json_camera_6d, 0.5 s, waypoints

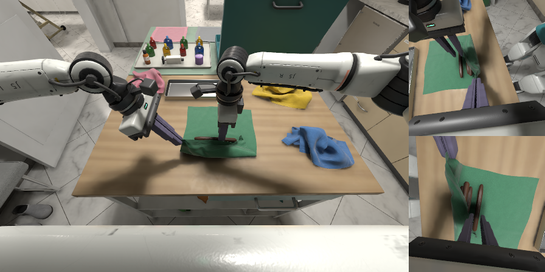R 63 -8 546, 0 57 82, 6 -82 57, 21. L -84 13 468, 47 51 72, -6 84 -55, 2. Base. Head 0 55. Camera 1310, 0 -57 -82
{"right": {"position": [0.063, -0.008, 0.546], "rotation": [-0.998, -0.047, 0.032, 0.056, -0.821, 0.568], "gripper": 0.021}, "left": {"position": [-0.084, 0.013, 0.468], "rotation": [0.879, -0.215, -0.425, -0.059, 0.836, -0.546], "gripper": 0.002}, "base": [0.000, 0.000, 0.000], "head": [-0.001, 0.962]}

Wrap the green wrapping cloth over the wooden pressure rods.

{"right": {"position": [0.085, -0.019, 0.534], "rotation": [-0.998, -0.053, 0.037, 0.065, -0.821, 0.567], "gripper": 0.029}, "left": {"position": [-0.084, 0.013, 0.468], "rotation": [0.879, -0.215, -0.425, -0.059, 0.836, -0.546], "gripper": 0.005}, "base": [0.000, 0.000, 0.000], "head": [-0.001, 0.961]}
